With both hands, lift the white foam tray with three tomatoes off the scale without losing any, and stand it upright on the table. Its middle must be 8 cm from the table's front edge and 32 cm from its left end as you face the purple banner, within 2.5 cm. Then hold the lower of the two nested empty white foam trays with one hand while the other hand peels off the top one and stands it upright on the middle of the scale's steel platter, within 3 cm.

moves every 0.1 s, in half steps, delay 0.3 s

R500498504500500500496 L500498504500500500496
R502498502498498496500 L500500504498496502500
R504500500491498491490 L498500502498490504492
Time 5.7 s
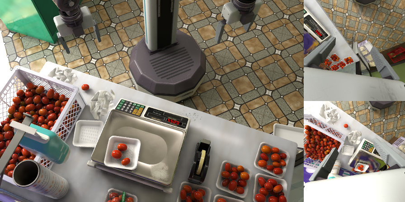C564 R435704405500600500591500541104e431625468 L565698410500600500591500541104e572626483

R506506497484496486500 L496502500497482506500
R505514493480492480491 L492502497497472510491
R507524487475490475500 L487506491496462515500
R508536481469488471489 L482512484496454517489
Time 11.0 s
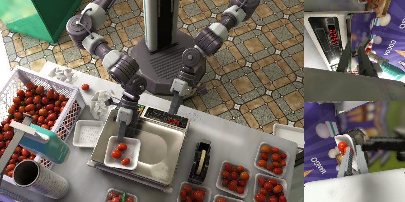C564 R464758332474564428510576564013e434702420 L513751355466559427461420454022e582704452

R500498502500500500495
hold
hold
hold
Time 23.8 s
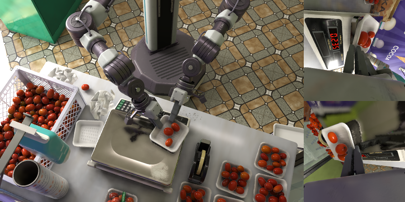C564 R504759346544582464430556544003e435697419 L513758350466562429466422448005e574707452

R500500504
hold
R500500504502500502500
hold
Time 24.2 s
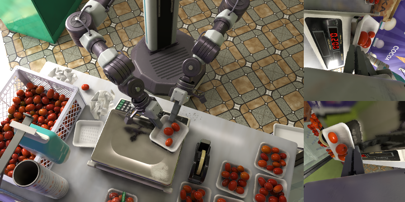C564 R504759346544582464430557544002e435698420 L512758350466562430467422447005e573707452

L502496502
R498500504
hold
R498496504 L502492504
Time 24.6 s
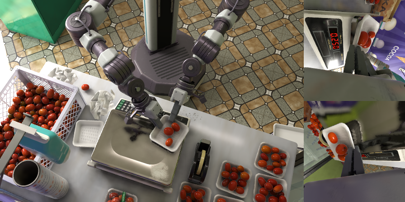C564 R504759346544582464430557544002e435698420 L513758350466562430467422447004e573706452

R501490506 L502486504
R503478506 L504474504
R505468507 L507464507
R514460513 L515456510
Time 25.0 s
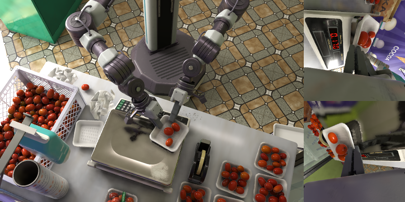C564 R504759346544582464430557544002e435698420 L513758350466563430467422447004e573706452

R524454517 L528448515
R541450524 L543446521498502500500
R558454530502502502500 L560448529
R573464536502504502500e540478481 L576458532498506500500
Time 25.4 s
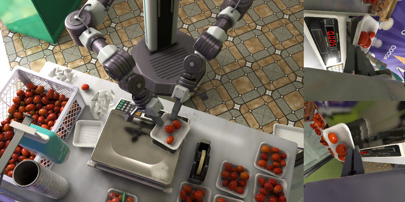C564 R505753347544582463430557544002e435695419 L514752351466563430467422447004e576703451

R580476535502506502500 L584470533498510500500
R582490535502506502500 L586484531498510500500e589496524
R584504531502508502500 L588498526498510500500
R584518527504508500500 L587512522498512500500
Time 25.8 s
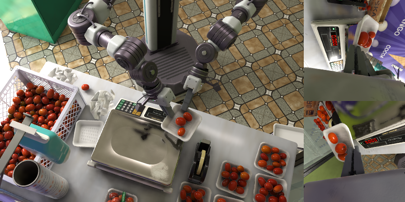C564 R517744352543582462432557546002e440691417 L525742356465563431466422447004e591699453

R583530523504510500500 L586524516496512500500
R576542517502510502500 L580536511496512500500
R570554512502508502500 L573548506498512500500
R559568507502508500500 L563562501498510500500
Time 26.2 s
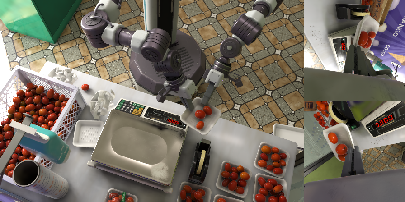C564 R535743357540582460435557550002e453690412 L544742361460563434462422449004e609699458

R551576502502506500500 L554570498496508500500
R538582502502504500500 L542576497
R530586501502502500500e536546500 L532580496496502500500
R520584500e530546503 L522580496
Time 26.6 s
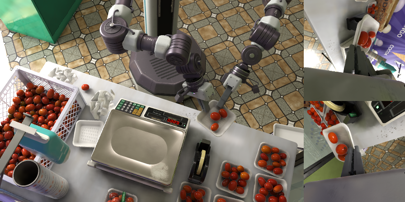C564 R550754359537582457439556555002e467695409 L559753362454563437458422453004e618705463

R512576501e521542504 L514570496
R506564503 L508558499
R502554504 L504548502
R500540504 L504534502
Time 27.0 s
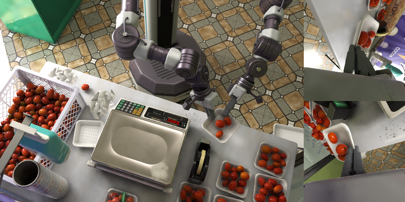C564 R557772358535582456440556557002e474704408 L566770360452562438457422454004e617714465

R500532504 L502526502
R500524504 L502518502
R499520506 L502514502498500500500
R499514506 L502508502
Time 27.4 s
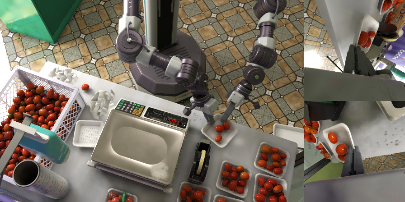C564 R558783357536582456440556557002e475711409 L567782360452562438457422454004e614720465

L502502502
R499502506502498502510 L502498502496500500508
R499500506502498502508
R500498504 L500496504498500500500
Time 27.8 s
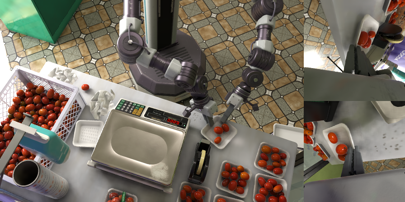C564 R558787357536582456441557557002e476713410 L567786360452563438457422454004e612722464

hold
hold
R500500502500500500500
hold
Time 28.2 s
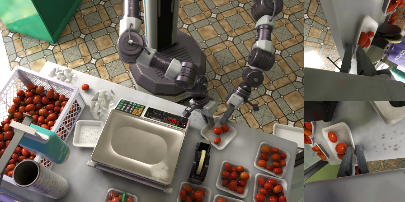C564 R558788358535583456440556557014e476713410 L568786360452562437457422455014e612723465

hold
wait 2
L498498502
hold
hold
